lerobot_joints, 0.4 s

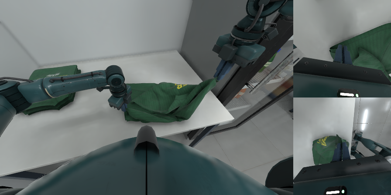R joints 133 53 -125 109 -66 84 111, 422 -263 1053, 0 0 -100, -90 -43 0, 4. L joints 71 35 -86 106 73 -87 -44, 421 113 844, 1 -1 -100, 91 -42 1, 4. Torso joints 382. Base. Head 0 50. Camera 106 0 1306, 64 0 -77, 0 -100 0
{"right_j1.pos": 133.2, "right_j2.pos": 53.0, "right_j3.pos": -125.2, "right_j4.pos": 108.6, "right_j5.pos": -66.3, "right_j6.pos": 84.2, "right_j7.pos": 110.8, "right_grip.pos": 4, "left_j1.pos": 70.6, "left_j2.pos": 34.9, "left_j3.pos": -85.7, "left_j4.pos": 105.6, "left_j5.pos": 72.7, "left_j6.pos": -87.2, "left_j7.pos": -44.4, "left_grip.pos": 4, "t1.pos": 382.1, "forward.pos": 0.0, "left.pos": 0.0, "turn_left.pos": 0.0, "pan.pos": 0.0, "tilt.pos": 50.0}

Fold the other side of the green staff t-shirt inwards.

{"right_j1.pos": 133.2, "right_j2.pos": 53.0, "right_j3.pos": -125.2, "right_j4.pos": 108.6, "right_j5.pos": -66.3, "right_j6.pos": 84.2, "right_j7.pos": 110.8, "right_grip.pos": 6, "left_j1.pos": 69.7, "left_j2.pos": 35.5, "left_j3.pos": -85.8, "left_j4.pos": 107.6, "left_j5.pos": 71.8, "left_j6.pos": -87.2, "left_j7.pos": -41.1, "left_grip.pos": 6, "t1.pos": 382.1, "forward.pos": 0.0, "left.pos": 0.1, "turn_left.pos": 0.0, "pan.pos": 0.0, "tilt.pos": 50.0}
